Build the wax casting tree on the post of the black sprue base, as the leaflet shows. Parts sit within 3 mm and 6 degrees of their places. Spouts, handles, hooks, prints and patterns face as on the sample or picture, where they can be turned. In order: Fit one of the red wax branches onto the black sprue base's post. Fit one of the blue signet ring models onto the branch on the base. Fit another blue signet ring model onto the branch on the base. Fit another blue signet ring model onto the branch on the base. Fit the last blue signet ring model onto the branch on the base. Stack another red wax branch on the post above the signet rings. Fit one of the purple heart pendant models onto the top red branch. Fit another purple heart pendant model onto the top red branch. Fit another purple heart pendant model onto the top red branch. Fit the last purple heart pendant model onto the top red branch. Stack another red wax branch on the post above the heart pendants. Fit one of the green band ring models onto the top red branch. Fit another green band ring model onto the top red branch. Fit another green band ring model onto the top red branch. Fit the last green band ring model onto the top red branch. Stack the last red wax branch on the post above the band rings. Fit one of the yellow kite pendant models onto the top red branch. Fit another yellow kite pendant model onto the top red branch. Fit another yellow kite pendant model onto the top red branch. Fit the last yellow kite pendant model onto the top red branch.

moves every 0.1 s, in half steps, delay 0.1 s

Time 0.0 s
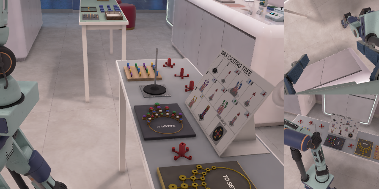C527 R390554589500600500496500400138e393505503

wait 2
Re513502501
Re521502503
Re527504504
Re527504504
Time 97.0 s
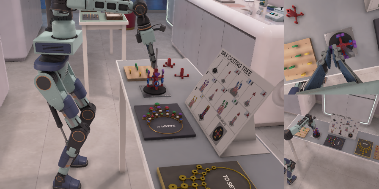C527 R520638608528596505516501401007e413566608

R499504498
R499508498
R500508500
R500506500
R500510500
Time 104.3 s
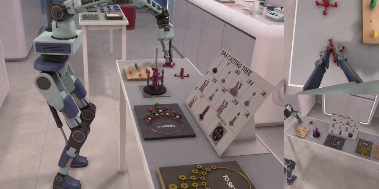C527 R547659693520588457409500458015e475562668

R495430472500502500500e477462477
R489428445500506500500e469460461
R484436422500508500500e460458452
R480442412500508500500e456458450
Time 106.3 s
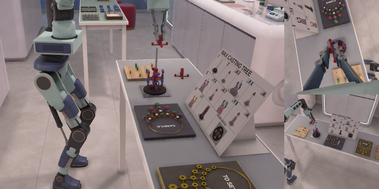C527 R524603603508589454401500483015e430535633

R487500477
R497500495
hold
hold
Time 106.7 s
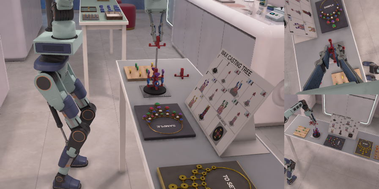C527 R522603600508588453401500484015e429535633

R500518500
R500536500500502500500
R500546500
R500548500e504516488
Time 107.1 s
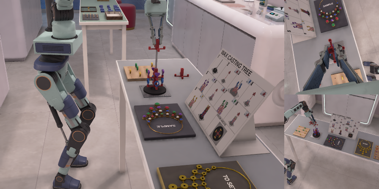C527 R522608600507588453401500484015e429536632

R500558500e505520482
R500570500e508524483
R501574502e509526484
R500572500e512526485
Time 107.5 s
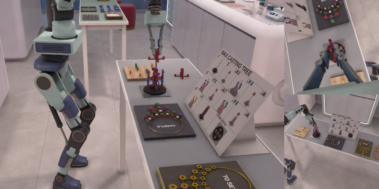C527 R522623601507588453401500485015e432542629

R500548500e508518490
R500524500
R498508501
hold
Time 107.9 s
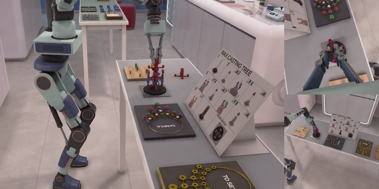C527 R522630601507588453401500484015e433544627

hold
hold
R500500500500500500514
hold
hold
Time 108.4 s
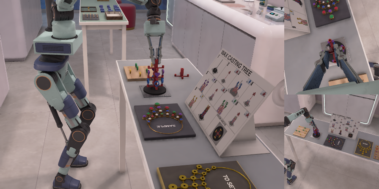C527 R522630601507588453401500484021e433544627

hold
hold
R498470516
R495448535500500500491
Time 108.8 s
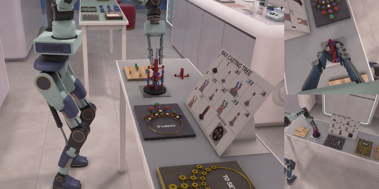C527 R522630601507588453401500484029e433544627

R483472560503500501500e488472515
R472514579508500502500e490484507
R467540590511500502500e493492504
R464548594511500502500e498496504
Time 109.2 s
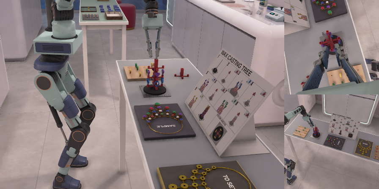C527 R518626612508589455401500484020e430539630

R464552594511500502500e504498502
R465550591509500503500e508502502
R464552594511500502500e512504504
R464550594511500502500e515506504
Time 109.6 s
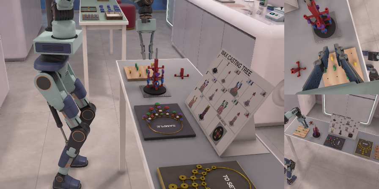C527 R510638635506593463401500484020e431538631

R465548591511500502500e518508505
R465548591511500502500e522512504
R468546584511500502500e525514505
R472544572509500503500e525516505
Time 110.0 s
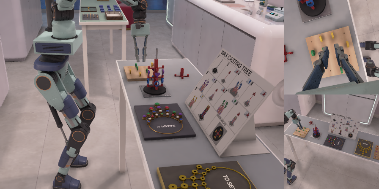C527 R502648655506595469401501484020e436540633

R484546537e521518498
R495544503503498501500e516524492
R502536492
R502524492
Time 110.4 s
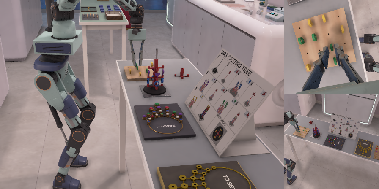C527 R500657662505596472401500483020e440543633

hold
R501502497
hold
hold
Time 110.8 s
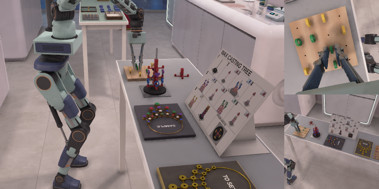C527 R500660661505596473401500483020e441545632

R500500500500500500488
hold
hold
hold
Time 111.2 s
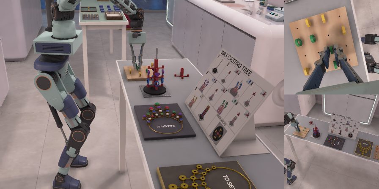C527 R500660661505596473401500483007e441545632

R501496502500500500497
R501474502
R501452497500498500500e477476501
R504446478500484500500e459476489
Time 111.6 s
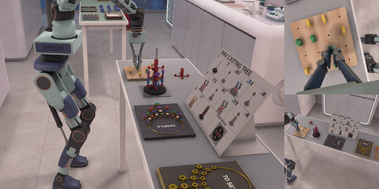C527 R500658661505596473401500483007e440544632

R508452454500470500500e446482481
R510462440500464500500e439488474
R510468436500462500500e442496471
R512470432500462500500e444500470
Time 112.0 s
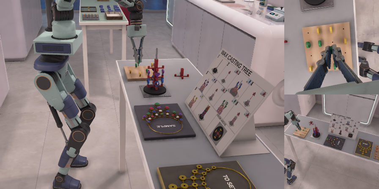C527 R502646651511596475408501462007e426539627

R510472433500462500500e447506471
R510472433498462501500e448510473
R510472433498462501500e449514474
R509470434500460500500e450516476
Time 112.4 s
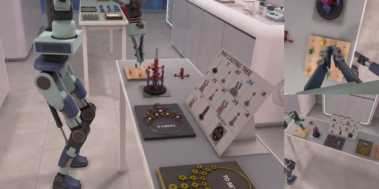C527 R504641638517596478420500440007e417541622

R509468434499460498500e453518476
R509466434499462498500e457522476
R507468435500462500500e465524477
R509468434498462501500e471526479
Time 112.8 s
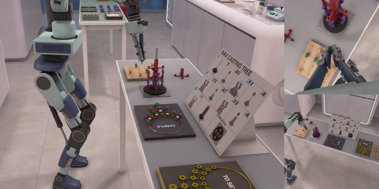C527 R505634624523596484440500420007e407545617

R510468433497462499500e478530478
R513472433499462498500
R515474432500462500500
R520478433498460501500
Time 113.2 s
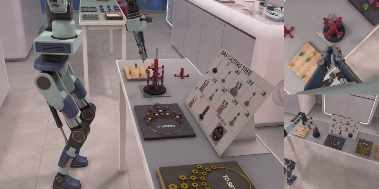C527 R507627609526596490465500406007e402551612

R527480436497460499500e524538486
R537488441497462499500e540542488
R546498447500462500500
R555510468500464500500
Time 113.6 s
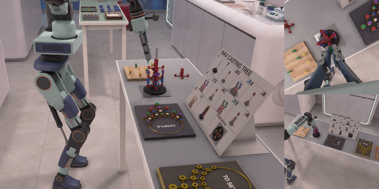C527 R513623595528596498493500400007e407560609

R553518489497470499500
R535516498496482498500
R512510499
hold
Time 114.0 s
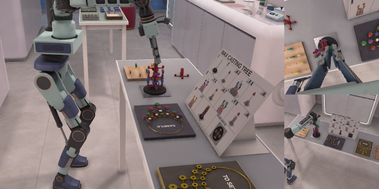C527 R523626591527596504515500401007e419566610

hold
hold
hold
R500502500498498501500
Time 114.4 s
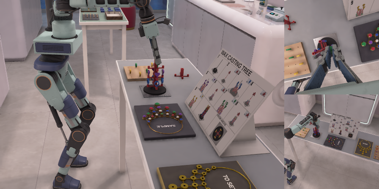C527 R523626591528596504515499401007e419566609

R500506500499498503500
R500508500
R500508500
R500510500
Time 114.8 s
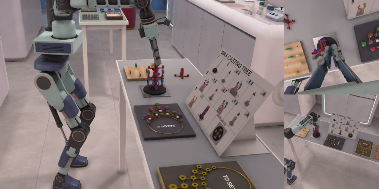C527 R523628591527596504516499401007e419567610

R500512500
hold
hold
hold
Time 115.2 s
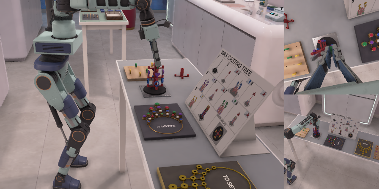C527 R523629590527596504516499401007e419567609

R500500500500500500508
hold
hold
hold
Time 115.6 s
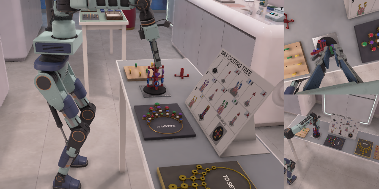C527 R523629590527596504516499401015e419567609

hold
hold
hold
hold
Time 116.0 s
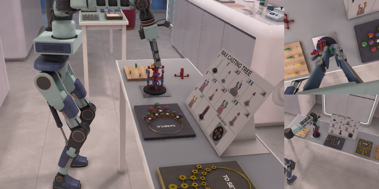C527 R523629590527596504516499401015e419567609

hold
hold
hold
hold
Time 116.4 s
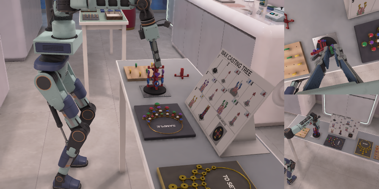C527 R523629590527596504516499401015e419567609

hold
hold
hold
R497492499
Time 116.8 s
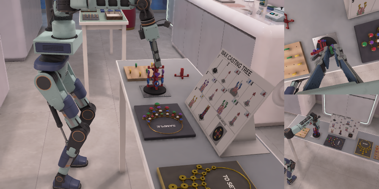C527 R523629590527596504516499401015e419567609

R494482499
R492468498e494492502
R487460499500502500500
R474466508500514500500
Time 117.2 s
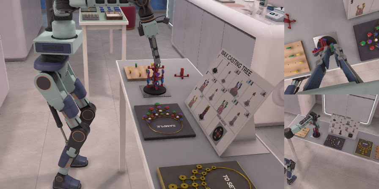C527 R521624590527596504516499401015e418566610

R462480519500526500500
R456500532500534500500
R459518542500536500500e447474500
R468528553502538499500e461478502
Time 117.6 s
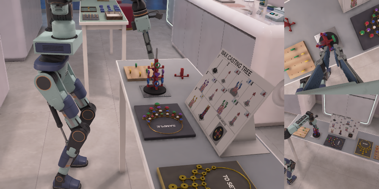C527 R512622597527596496492499400015e406558610

R480530557503538501506e480476509
R490530560501538502500e500472514
R499530563501538502500e516472516
R506530563502538499500e527474518
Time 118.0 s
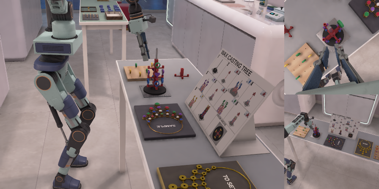C527 R510628608526596490467499405021e404553612

R511528560502538499500e537476519
R515528562500538500500e546478522
R520526561500538500500e554482524
R523526562502540499500
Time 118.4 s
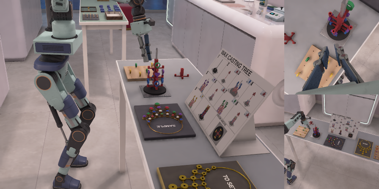C527 R513635623522596482439499420021e415547617

R521524560502540499500
R523526559500538500500
R523526559500538500500e565504529
R523528559502540499500
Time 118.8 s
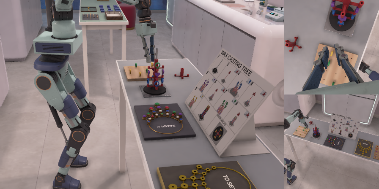C527 R518641636516596477419500441021e429545624

R522528558502538499500
R521528560500538500500
R519532557500538500500e564518534
R516538552500538500500e559526530
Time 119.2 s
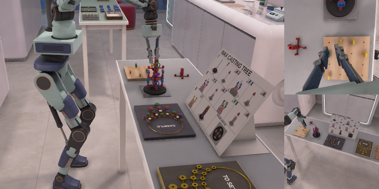C527 R522646647510596474407500463021e440547630

R510544544500536500500e552526527
R508546523502522499500e537526516
R504544499e516524499
R501534490e508520494
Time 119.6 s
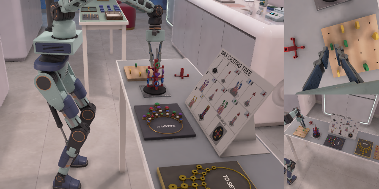C527 R525657654504596473401500484021e451554635

R500522493e503512493
R501512497
hold
hold
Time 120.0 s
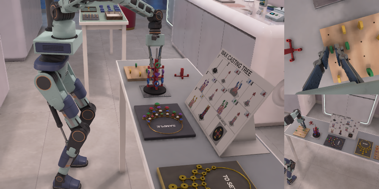C527 R525660653505596473401500483021e452555634

hold
R500498500500500500487
hold
hold
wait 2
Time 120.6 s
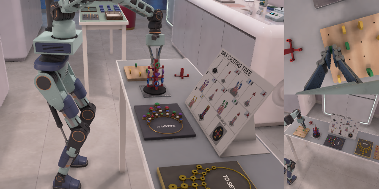C527 R525660653505596473401500483007e452555634

hold
R500486500
R500462500
R502446484
R507440457e474480491
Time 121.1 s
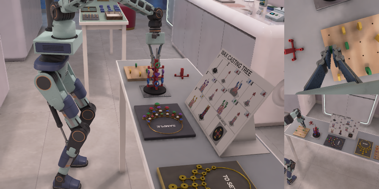C527 R525655653505596473401500483007e449551635

R513442433e472488483
R515446418e473492482
R515448415e477494484
R515448415e481498486
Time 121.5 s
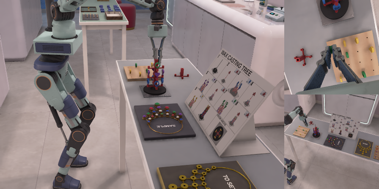C527 R527644640505596474401500483007e445549632

R516446417e484498491
R515446418499502498500e488498493
R512446415e494502492
R510454411e497506492
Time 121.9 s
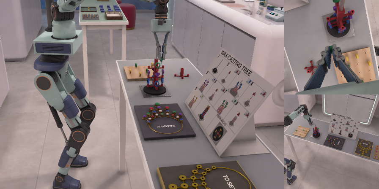C527 R530630620505596474401501484007e441549629

R503472416e496510491
R498490429e495512489
R495502453
R497506478
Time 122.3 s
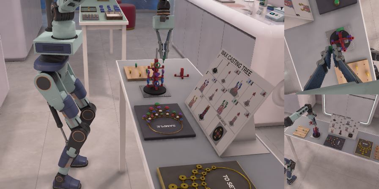C527 R531625604505596474401501484007e440551627

R499506496
R500504500
hold
hold
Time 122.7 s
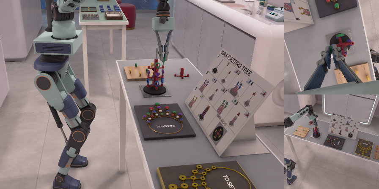C527 R530626601505596473401501484007e440552627

hold
R501502502
R501506502
R501508502
R500508500
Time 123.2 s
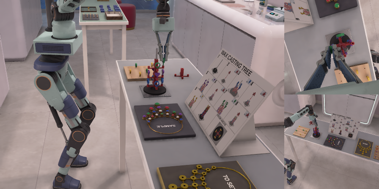C527 R530627602505596473401501484007e440552626

R500510500
R500512500
hold
R500502500
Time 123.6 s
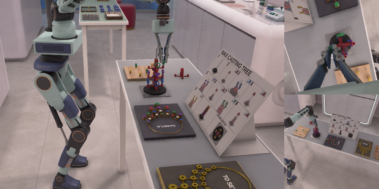C527 R530629602505596473401501484007e440553626

hold
hold
R500500500500500500508
hold
hold
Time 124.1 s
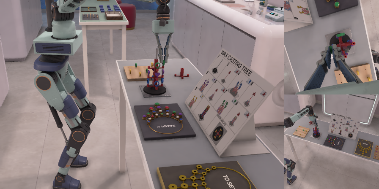C527 R530629602505596473401501484007e440553626

hold
hold
hold
hold
